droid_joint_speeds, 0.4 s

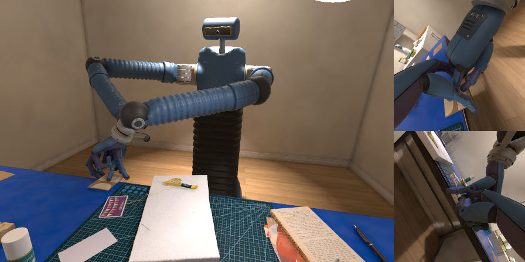R joints 108 55 -123 109 12 -42 82, 833 -312 735, 44 -12 -89, 87 31 39, 0, tips 35 90 107, 29 118 142, 5 31 67, -9 29 61. L joints 95 -3 -96 51 -67 52 142, 869 -285 755, 0 0 -100, -13 99 0, 73, tips 15 9 142, 23 -78 142, 6 -80 142, -9 -34 62. Torso joints 236. Camera 1411 101 1103, -94 -17 -29, -19 98 3

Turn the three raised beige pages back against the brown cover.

[0.03, 0.06, -0.03, -0.08, -0.02, 0.38, -0.15, 1.00, 0.000, 0.000, 0.000, 0.002, 0.002, 0.000, 0.000, 0.000, 0.000, 0.000, 0.000, 0.000, 0.00, 0.00, 0.00, 0.00, 0.00, 0.00, 0.00, 0.51, 0.000, 0.000, 0.000, 0.000, 0.000, 0.000, 0.000, 0.000, 0.000, 0.000, 0.000, 0.000, 0.000]
